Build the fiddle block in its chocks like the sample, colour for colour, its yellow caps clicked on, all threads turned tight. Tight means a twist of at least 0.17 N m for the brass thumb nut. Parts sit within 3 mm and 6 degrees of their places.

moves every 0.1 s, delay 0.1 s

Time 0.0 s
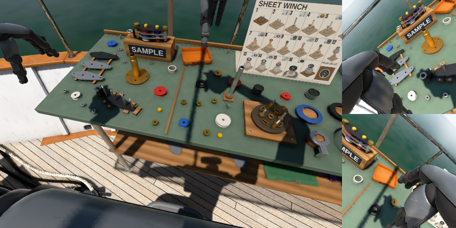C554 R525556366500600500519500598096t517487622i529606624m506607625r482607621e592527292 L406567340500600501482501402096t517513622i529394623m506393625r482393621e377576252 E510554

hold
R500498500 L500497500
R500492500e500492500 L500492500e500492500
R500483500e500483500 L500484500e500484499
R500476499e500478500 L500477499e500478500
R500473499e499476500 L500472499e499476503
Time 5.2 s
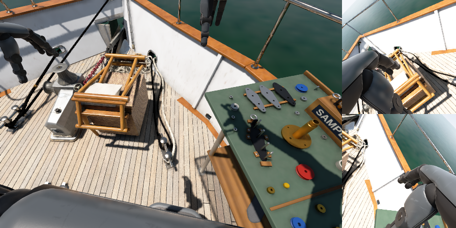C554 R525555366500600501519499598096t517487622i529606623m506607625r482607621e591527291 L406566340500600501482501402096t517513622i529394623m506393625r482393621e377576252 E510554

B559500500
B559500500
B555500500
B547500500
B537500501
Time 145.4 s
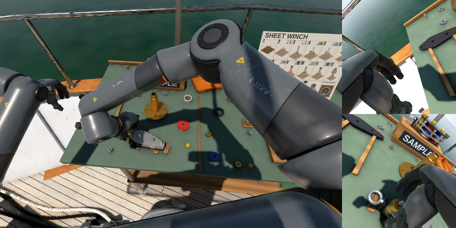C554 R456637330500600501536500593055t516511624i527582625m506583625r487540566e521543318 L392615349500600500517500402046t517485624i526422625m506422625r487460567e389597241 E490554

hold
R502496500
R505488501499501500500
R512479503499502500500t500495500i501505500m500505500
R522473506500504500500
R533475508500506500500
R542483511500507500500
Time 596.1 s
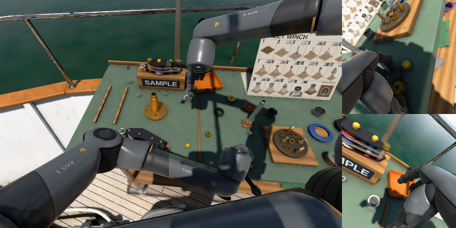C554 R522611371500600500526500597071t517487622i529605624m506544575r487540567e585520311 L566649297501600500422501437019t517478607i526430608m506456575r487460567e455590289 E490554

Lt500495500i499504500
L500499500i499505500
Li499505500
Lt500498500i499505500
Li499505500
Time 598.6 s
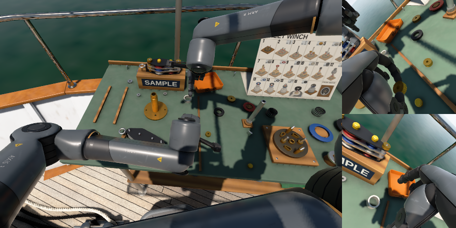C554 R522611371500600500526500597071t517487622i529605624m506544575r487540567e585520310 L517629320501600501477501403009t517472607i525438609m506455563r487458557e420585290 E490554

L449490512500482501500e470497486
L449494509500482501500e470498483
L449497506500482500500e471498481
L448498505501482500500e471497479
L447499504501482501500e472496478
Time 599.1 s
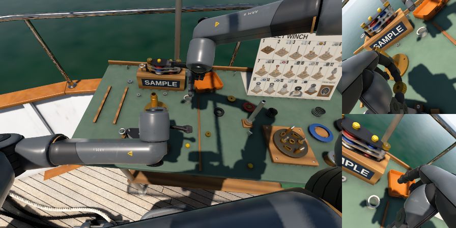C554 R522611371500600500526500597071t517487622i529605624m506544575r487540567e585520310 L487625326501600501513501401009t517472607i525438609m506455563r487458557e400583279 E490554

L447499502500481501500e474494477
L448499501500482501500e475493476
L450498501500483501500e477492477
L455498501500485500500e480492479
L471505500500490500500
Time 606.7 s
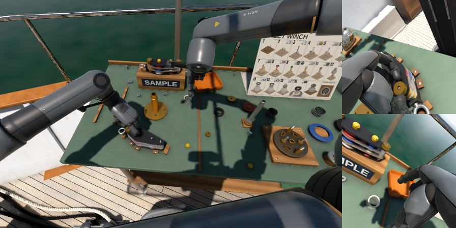C554 R522611371500600500526500597071t517487622i529605624m506544575r487540567e585520310 L459634329500600500412500548015t518475608i526432609m506456575r487459566e390578271 E490554

L498501500500465500500
L498501500501456501500
L498501499501452501500
L499500499502451500500
L499501499502451500500
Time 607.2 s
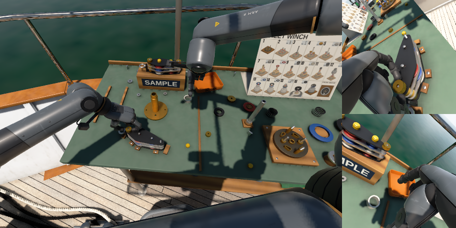C554 R522611371500600500526500597071t517487622i529605624m506544575r487540567e585520310 L458634329499600499403499477015t518475608i526432609m506456575r487459566e382578258 E490554

L500501499502452500500e499518469
L501501498502452500500
L501501498501451501500
L501501498502451501500
L502500498502451501500
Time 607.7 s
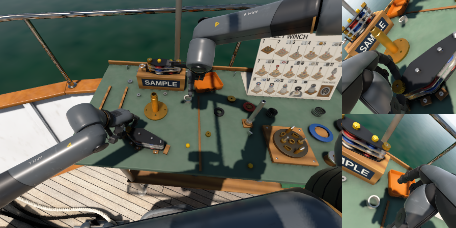C554 R522611371500600500526500597071t517487622i529605624m506544575r487540567e585520310 L457634329501600499466499406015t518475608i526432609m506456575r487459566e385593241 E490554

L502500498502451501500
L501500499502451502500t500499500i500502500
L501500499501451502500t500497499i500502499m500500499
L502499498501452502500t500498500i500502500m500499500
L502499498501459502500t500496500i500505500e541519518
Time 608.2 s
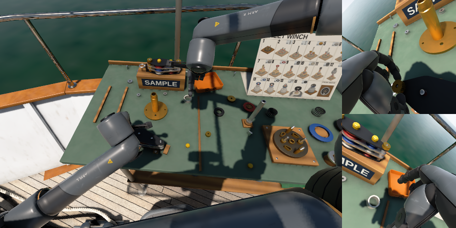C554 R522611371500600500526500597071t517487622i529605624m506544575r487540567e585520310 L457634328501600500545500411013t518474607i526433608m506456574r487459566e402608243 E490554

L502499498501472502500i500500501m500500501
L501500499500494501500i500499500
L499500499499516500500t499498500
L498501499498533500500t499498500
L498501501498543500500t500498500e457477485
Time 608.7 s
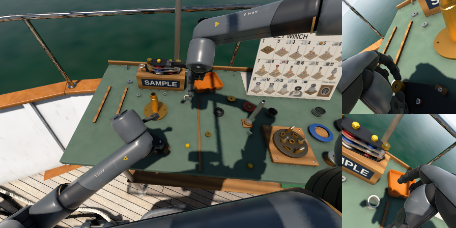C554 R522611371500600500526500597071t517487622i529605624m506544575r487540567e584520310 L457634328500600500558500419009t517470608i526432609m506456575r487459566e411613247 E490554

L499501502499547499500t500498500
L499501502499548499500t501499498i500504498m500500499
L499500502499547499500t501491495i499511495m500500497r500500498
L498499502499547498500t502485492i499516492r500500497
L498498503499548498500t502483492i499516492m500500497
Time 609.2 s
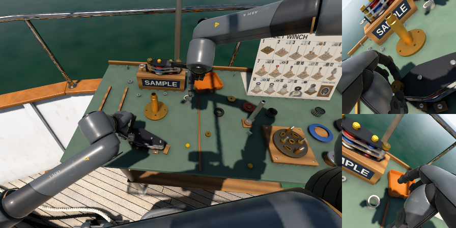C554 R522611371500600500526500597071t517487622i529605624m506544575r487540567e585520311 L457635329499600500476500403007t518469607i526435608m506456573r487459565e390598240 E490554

L498498503499548499500i499517492m500500497r500500497
L498498504499547499500t503482491i499517491m500500497r500500497
L498498504499546499500m500500497
L499497504499547499500m500500497r500500497
L500497504499548499500
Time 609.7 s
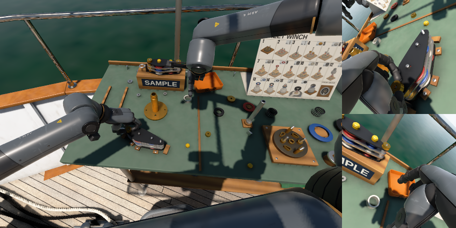C554 R522611371500600500526500597071t517487622i529605624m506544575r487540567e584520311 L458635328500600499410500457007t517469607i526435609m506456569r487459561e379579250 E490554

L501497503499548499500t503484492i499516491m500500497r500499497
L501497502499546499500t502488495i499512494m500500498
L501497501499539500500t501496498i500504498m500500501r500500501
L502496500500528500500t500501500i500499500
L501497500500507500500t500502500
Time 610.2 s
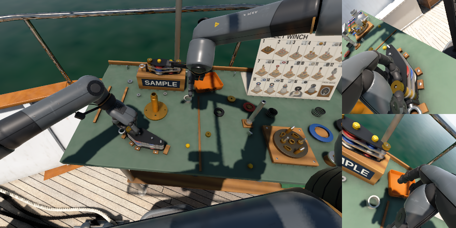C554 R522611371500600500526500597071t517487622i529605624m506544575r487540567e585520310 L458635329500600500406500534007t517469608i526435609m506456567r487459559e386577266 E490554

L500498500500485500500t499502500i500497500
L499500500500467501500t499503501i500497500
L498501500501457501500t500502500
L498501500501454500500t500502500m500500502r500501502
L499501500502452500500t501502499i500501500m500500504r500501504
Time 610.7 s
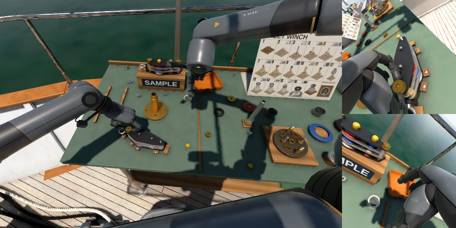C554 R522611371500600500526500597071t517487622i529605624m506544575r487540567e585520310 L458635329499600499401499489012t516472608i526431609m506456568r487459560e382576260 E490554

L500501499502452500500i500501500m500500504
L500501498502453500500e500520471
L500501498501453501500r500500501
L501501498501453501500
L501501498502453501500
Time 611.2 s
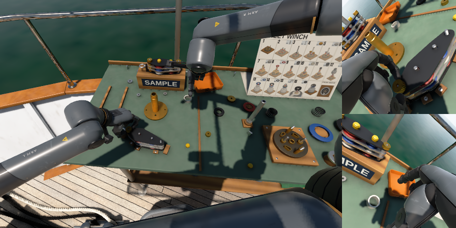C554 R522611371500600500526500597071t517487622i529605624m506544575r487540567e585520310 L457634329500600499453499412014t517474607i526432609m506456572r487460564e382587243 E490554

L501501498502452501500m500500501r500500501
L501500499502452502500t500501501m500500502r500500502
L501500499501452502500
L501500498501452502500t500501500
L501500498501453502500m500500501r500500501
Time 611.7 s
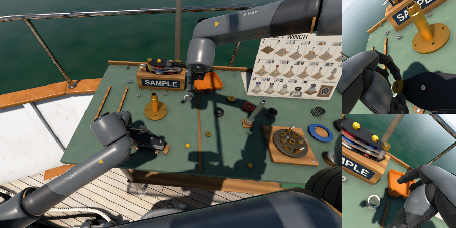C554 R522611371500600500526500597071t517487622i529605624m506544575r487540567e585520310 L457634328501600500530500405015t517475608i526432609m506456574r487460565e396604243 E490554

L502499498501461502500e540519517
L502499498500471502500
L501500499500484501500
hold
hold
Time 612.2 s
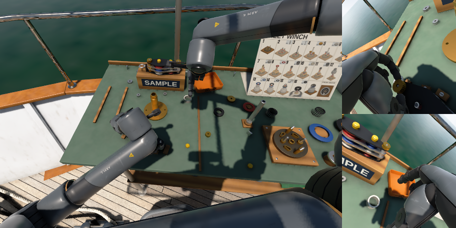C554 R522611371500600500526500597071t517487622i529605624m506544575r487540567e584520310 L457635328501600501575500433015t517475607i526432609m506456575r487460566e414613249 E490554

hold
L499500502500503500500t500497500
L498500504499507500500t500495500
L498500503499514500500
L499500502499523500500
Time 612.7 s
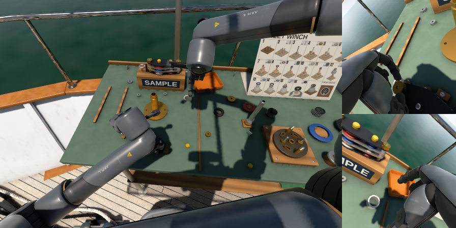C554 R522611371500600500526500597071t517487622i529605624m506544575r487540567e584520310 L456635329500600500567500426012t517472608i526432609m506456575r487460566e411612249 E490554

L498501501499534500500t501498499i500505498m500500499e463482488
L498501501499544499500t501491496i499511495m500500497r500500498
L498501502499547499500t502484493i499516492r500500497
L498500502499548499500t502483493i499514493m500500497r500500497
L499500502499548499500t502481492i499515493m500500497r500500497
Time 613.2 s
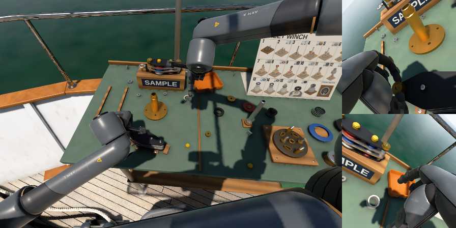C554 R522611371500600500526500597071t517487622i529605624m506544575r487540567e585520311 L457635329500600500505500400008t517471607i525437607m506456572r487460564e395603244 E490554

L498500502498548499500m500500497r500500497
L498500502498547499500t503482491i499516492m500500497r500500497
L498500503499547499500i499516491m500500497r500500497
L498500503499547499500m500500497
L498500503499548499500m500500497r500499498
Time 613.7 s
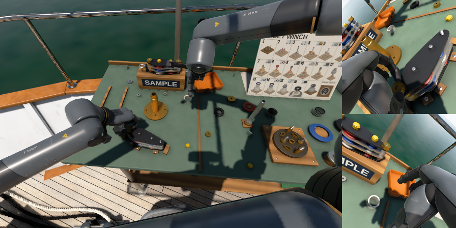C554 R522611371500600500526500597071t517487622i529605624m506544575r487540567e585520311 L458635329500600500426500433007t517470607i525436608m506456567r487460559e380583246 E490554

L498499502499548499500
L499499501498547500500t503483492m500499498r500499499
L500498501498548500500t503485492i499515492r500499499
L500498501499547499500t502489495i499511495
L500498500499540499500t501496498i500504498m500501500
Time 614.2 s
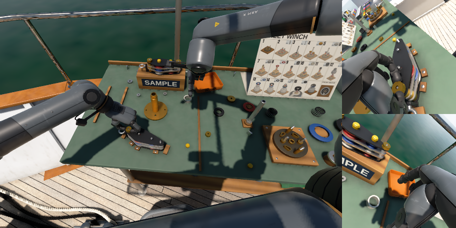C554 R522611371500600500526500597071t517487622i529605624m506544575r487540567e585520310 L459635329500600500401500515008t517470608i525436609m506455564r487458557e383575262 E490554

L500498500499528500500t500501500i500500499m500501501r500501501
L500498500500506501500t500502500i500499499
L500499500500484501500t499503501i500498500
L499501500500467500500t499503500i500498500
L498501501501457500500t500502500i500498500
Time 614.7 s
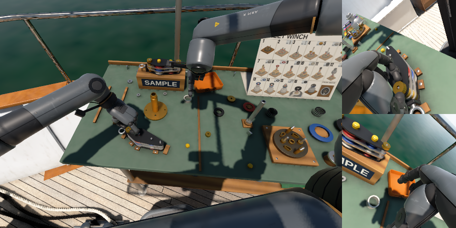C554 R522611371500600500526500597071t517487622i529605624m506544575r487540567e584520310 L458635329499600500404500528011t517472608i526434608m506456565r487459558e387575268 E490554

L498501501501453500500t500502499m500500503r500500502
L499501501501452500500t500501500r500500503
L499501500502453500500
L499501499502453500500m500500501
L500501499501454500500
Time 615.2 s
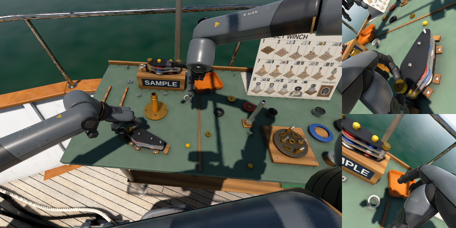C554 R522611371500600500526500597071t517487622i529605624m506544575r487540567e585520310 L458635330500600499416499446013t517474608i526433608m506456567r487459561e379575252 E490554

L501501499501453501500t500501500m500500504r500501503
L501501499502453501500i500499501m500500505r500501504
L501501499502452501500m500500505r500500504
L500500499502452502500m500500503r500500503
L500500499502452502500m500500502
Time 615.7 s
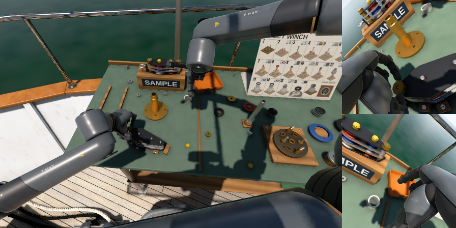C554 R522611371500600500526500597071t517487622i529605624m506544575r487540567e585520311 L457635330501600500488500401015t517475608i526432609m506456573r487460565e385592243 E490554

L500500498501452502500t501497499i500503499
L500499498501454502500t501498500i500503500m500500501
L501499498501461502500t501497500i500503500
L501499499501473501500t501495498i500504498m500500499r500500499
L500500500500495501500t501490496i499509495m500500497r500500497e504501505
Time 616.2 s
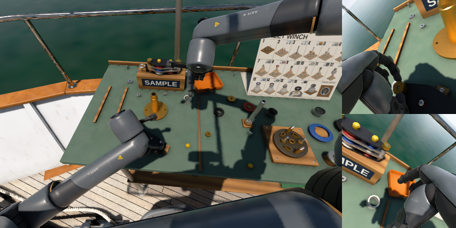C554 R522611371500600500526500597071t517487622i529605624m506544575r487540567e584520310 L456635329501600501563500422011t517473608i526435609m506456575r487460566e406609248 E490554

L499501501499516501500t502484493i499513492
L499501501498533500500t502483493i499513493m500500497r500500497
L499501502498543500500t503481492i499515492m500500497r500500497
L499502502498547500500m500500497r500500497e458468486
L499502502498548499500i499516492m500500497r500500497
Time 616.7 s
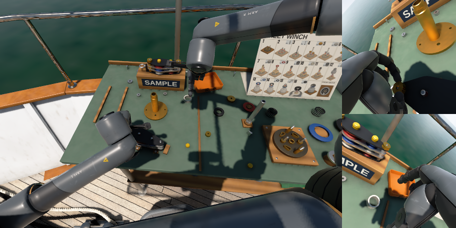C553 R522611371500600500526500597071t517487622i529605624m506544575r487540567e585520311 L457634330500600500522500402008t517471607i525437608m506456570r487460562e397604246 E490554

L499502502498548499500m500500497r500500497
L498502502499548499500
L498502502499548499500m500500497r500499498
L498502502499547500500
L498501502499547500500
